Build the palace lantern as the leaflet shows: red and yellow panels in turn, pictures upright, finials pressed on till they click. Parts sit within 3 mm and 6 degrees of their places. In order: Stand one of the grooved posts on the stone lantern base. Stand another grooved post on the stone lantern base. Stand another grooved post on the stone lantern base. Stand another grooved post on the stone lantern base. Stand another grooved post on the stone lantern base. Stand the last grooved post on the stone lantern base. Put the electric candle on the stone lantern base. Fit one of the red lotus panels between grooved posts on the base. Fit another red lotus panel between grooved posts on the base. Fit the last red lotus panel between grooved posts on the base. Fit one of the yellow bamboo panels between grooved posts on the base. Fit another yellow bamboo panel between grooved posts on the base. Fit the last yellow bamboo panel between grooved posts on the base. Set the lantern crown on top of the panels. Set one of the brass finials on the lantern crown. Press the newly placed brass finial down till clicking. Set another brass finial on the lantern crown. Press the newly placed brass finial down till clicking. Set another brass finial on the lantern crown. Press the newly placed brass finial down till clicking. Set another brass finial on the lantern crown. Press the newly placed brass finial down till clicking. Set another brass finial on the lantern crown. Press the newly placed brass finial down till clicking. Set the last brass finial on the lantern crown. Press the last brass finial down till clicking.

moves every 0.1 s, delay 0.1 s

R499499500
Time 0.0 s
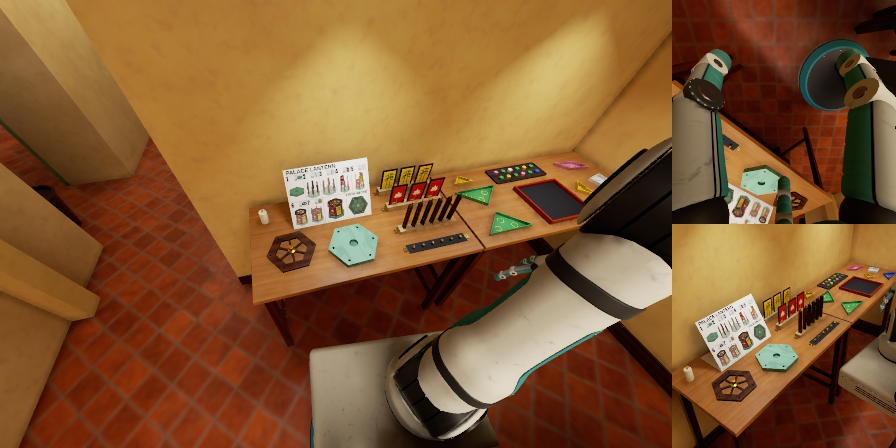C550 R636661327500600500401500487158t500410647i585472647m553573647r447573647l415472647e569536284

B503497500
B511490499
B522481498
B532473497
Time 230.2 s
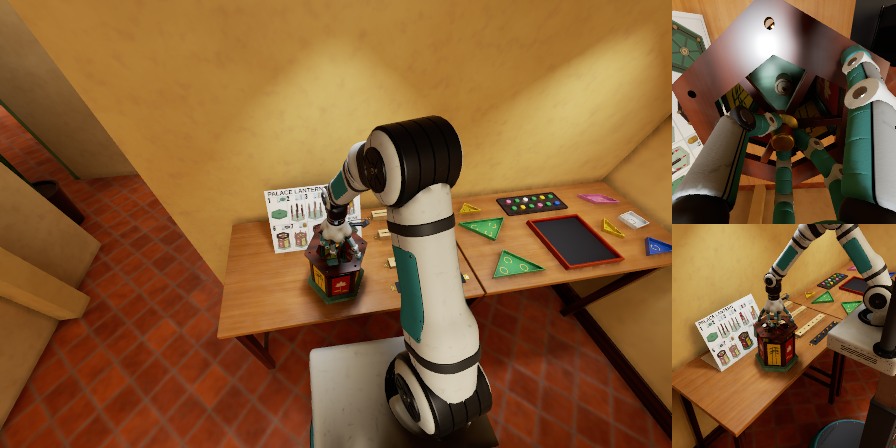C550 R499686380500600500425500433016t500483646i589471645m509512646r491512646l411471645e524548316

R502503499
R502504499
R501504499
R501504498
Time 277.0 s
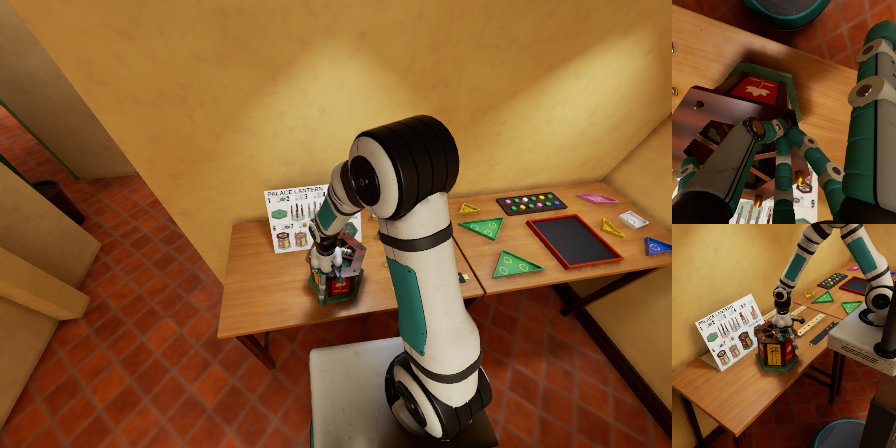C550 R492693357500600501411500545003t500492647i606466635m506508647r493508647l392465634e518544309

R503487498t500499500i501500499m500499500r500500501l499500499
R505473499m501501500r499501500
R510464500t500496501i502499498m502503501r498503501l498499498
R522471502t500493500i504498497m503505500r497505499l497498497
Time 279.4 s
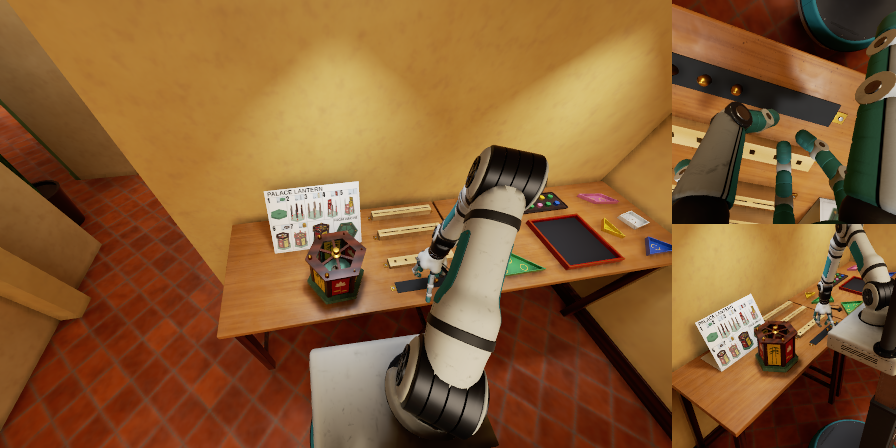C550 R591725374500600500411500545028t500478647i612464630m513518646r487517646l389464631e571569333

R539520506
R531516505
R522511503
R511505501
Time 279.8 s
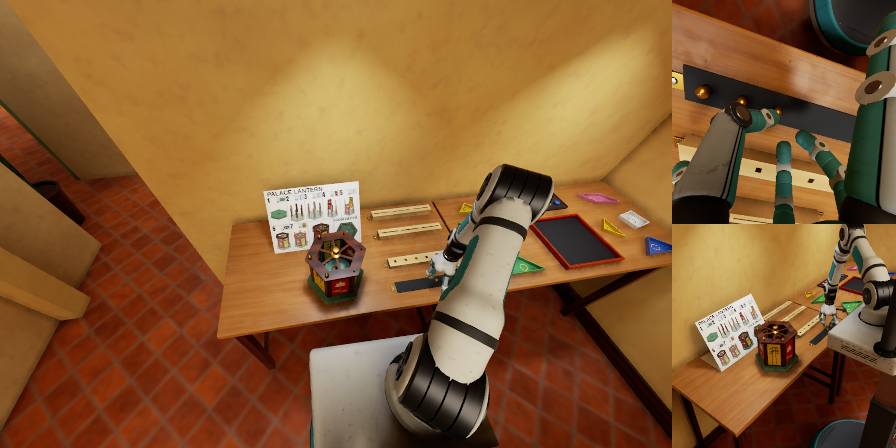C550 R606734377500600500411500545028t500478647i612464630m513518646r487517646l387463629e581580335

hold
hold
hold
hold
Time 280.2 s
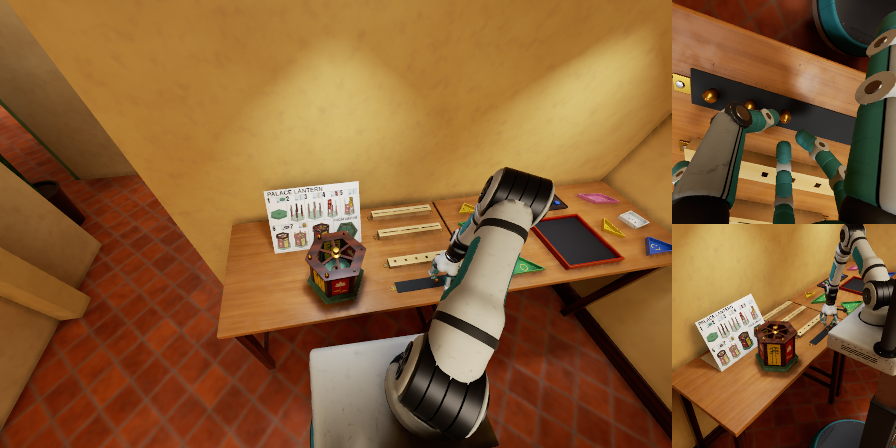C550 R608734377500600500411500545028t500478647i612464630m513518646r487517646l387463629e583582335

hold
R499499499
R498499499
hold
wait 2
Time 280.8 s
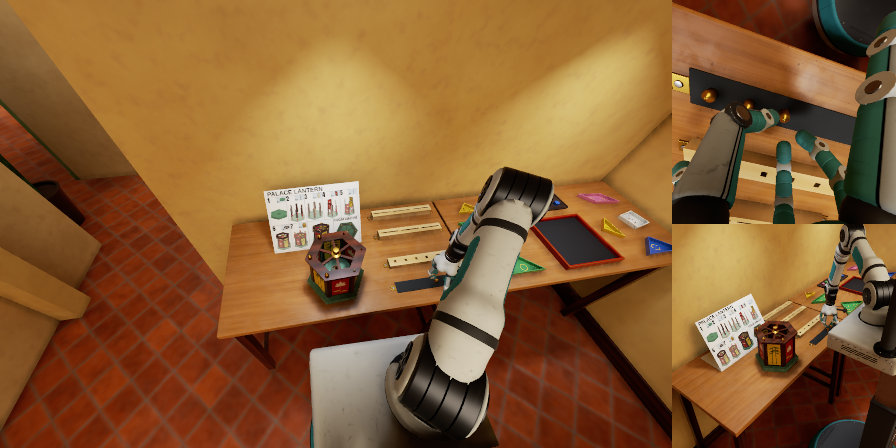C550 R608734377500600500411500545028t500478647i612464630m513518646r487517646l387463629e583582335

R499508499
R499518500
R499521500
R500517499
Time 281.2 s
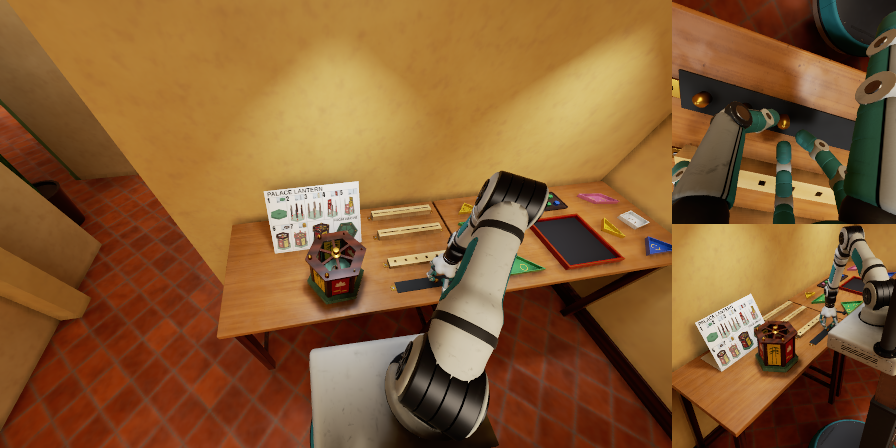C550 R608740377500600500411500545028t500478647i612464630m513518646r487517646l387463629e584585337

R499509498
hold
hold
hold
Rt500502500i501499499m499499500r501499500
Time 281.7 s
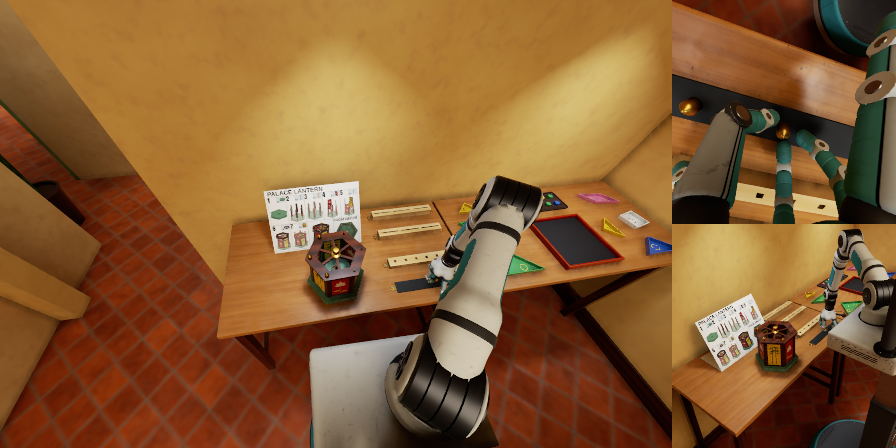C550 R608743377500600500411500545028t500478647i612464630m513518646r487517646l387463629e584589338

Rt500505500m497496500r503497500
R500499499
Rt500505500m497496500r503496500
Rt500505500m497496500r502496500
Rt500505500m497496500r502496500
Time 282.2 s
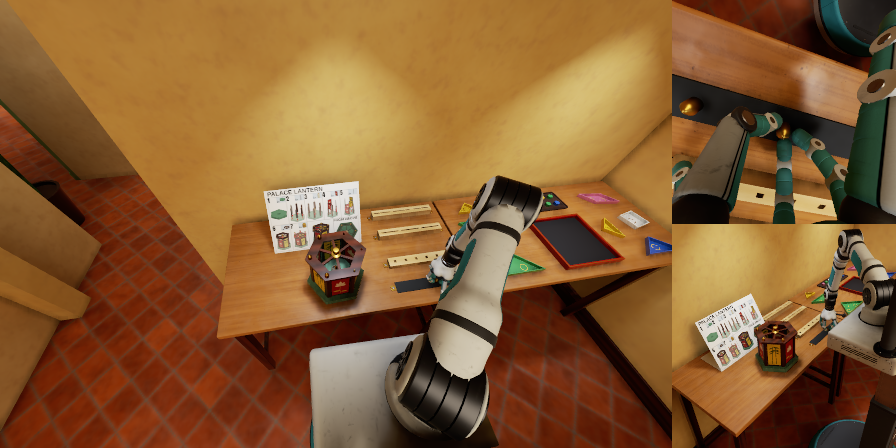C550 R608743377500600500411500545017t500484647i613463629m510514647r490514646l387463629e584589338

Rt500505500m497495500r503496500
Rt500501499m499499499r501499499
Rt500510494i499501501m495492494r505493495l502501501
Rt500519487i496502504m490486488r510486489l504502504
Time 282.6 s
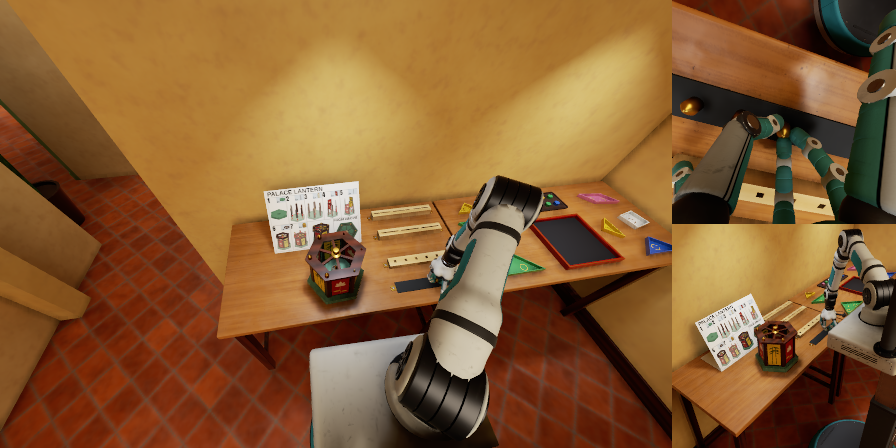C550 R608743377500600500411500545013t500486647i613463629m508512647r491512647l387463629e584589338

Rt500524483i493502506m487482485r513483486l507502506
Rt500523484i494502505m488483487l507502505
Ri494502505m488484487l506502505
Ri494502505l506502504
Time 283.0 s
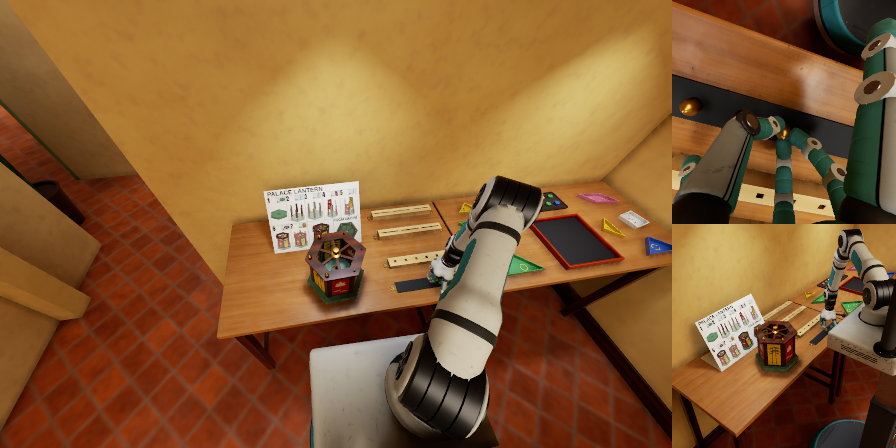C550 R608743377500600500411500545010t500488646i606466635m508510646r492511646l396466637e584589338

Ri494502505l506502504
R500498499
R500492499l505502503
R499484500l505502503
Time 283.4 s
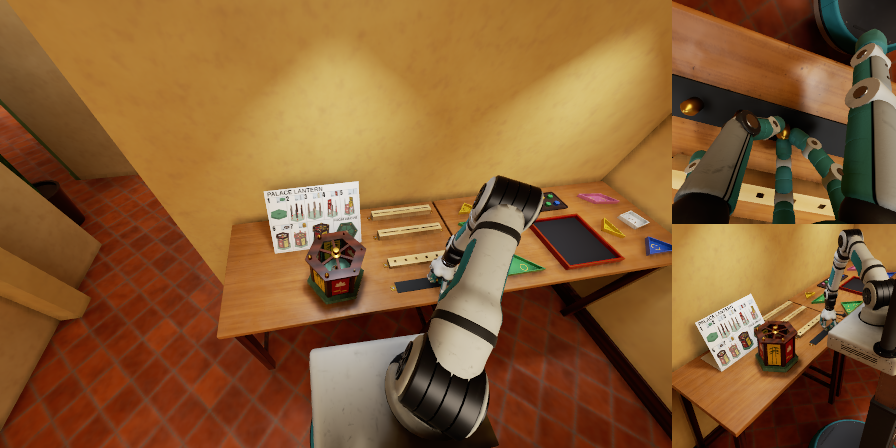C550 R608743377500600500411500545010t500488646i600467640m507510646r492511646l402468641e584589338

R493475501
R485470502l504501502
R472469506
R461470510
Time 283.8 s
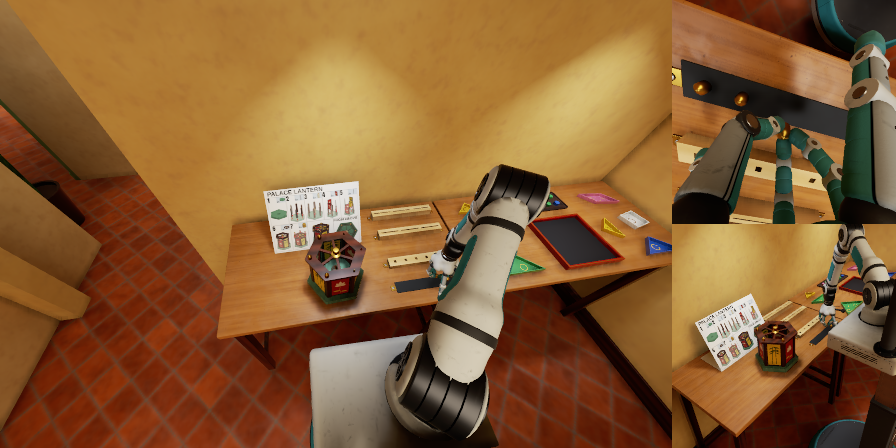C550 R603732378501600500411500545010t500488646i600468640m507510646r492511646l407470644e581581336

R455471512500499500500l502501501
R455471512500498501500
R455471511
R456472511500499501500l502500501
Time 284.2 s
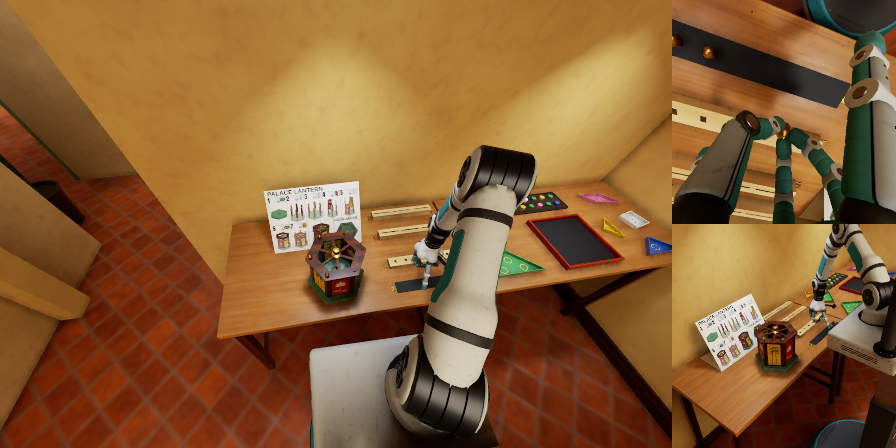C550 R585720383501600500410500544010t500488646i600468640m507510646r492511646l409471645e568570335

R456472511500498500500
R455472511
R455471511500499501500
R456471511500498501500
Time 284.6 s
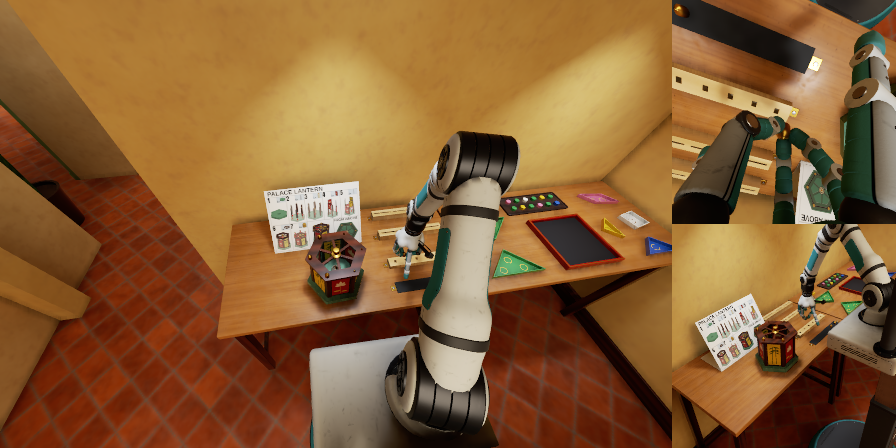C550 R565707389501600501409501542010t500488646i600468640m507510646r492511646l411471645e556561332

R456471511
R456472512500499501500
R456472512499498501500
R456472512
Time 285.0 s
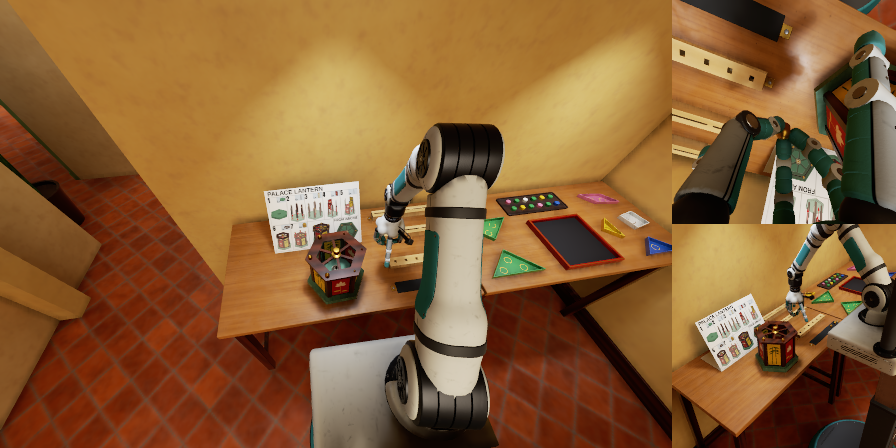C550 R545695394501600500408500540010t500488646i600468640m507510646r492511646l411471645e545555328

R456471512500499501500
R457471511500499501500
R457471511
R457474511500499501500
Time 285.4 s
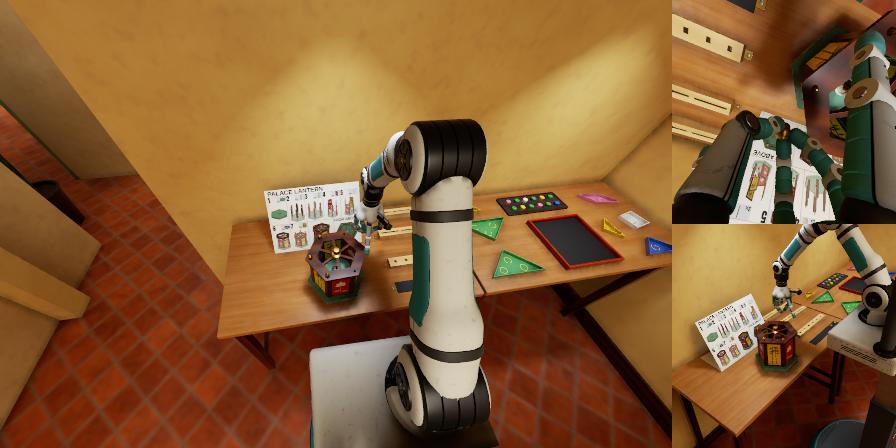C550 R526683399500600500408500538010t500488646i600468640m507510646r492511646l411471645e536552324

R460487510500498501500
R465502509
R476518506
R487526503
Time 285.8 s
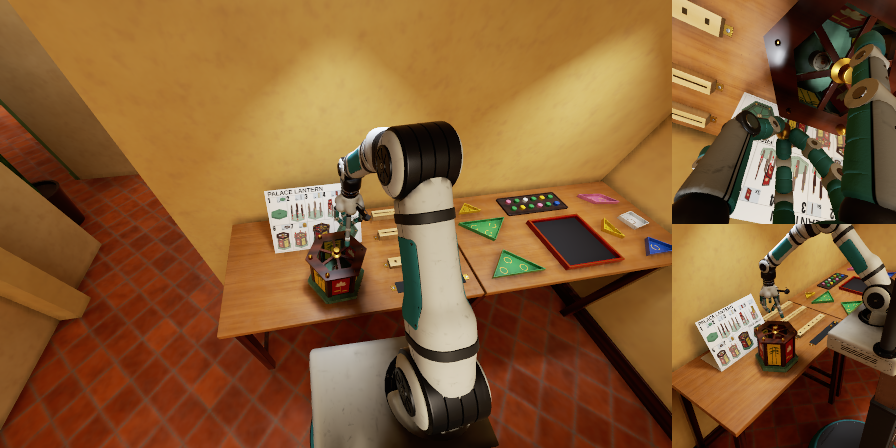C550 R509680404500600500407500536010t500488646i600468640m507510646r492511646l411471645e529553325

R496526501
R500519500
R502510499m487485488r513484487
hold
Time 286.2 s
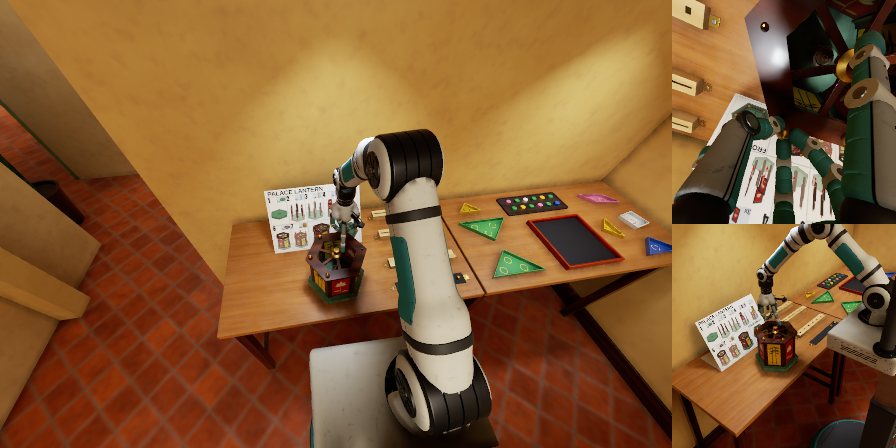C550 R507690404500600500407500536010t500488646i600468640m507510646r492511646l411471645e526559330

hold
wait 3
R502499499
R503499499
hold
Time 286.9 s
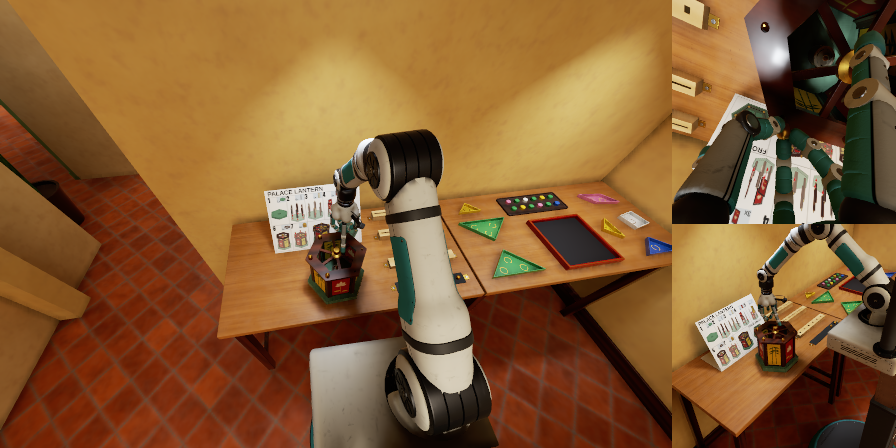C550 R507690404500600500407500536010t500488646i600468640m507511646r491511646l411471645e526560330

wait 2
R501500498
R501503498
R502504498
R502505499
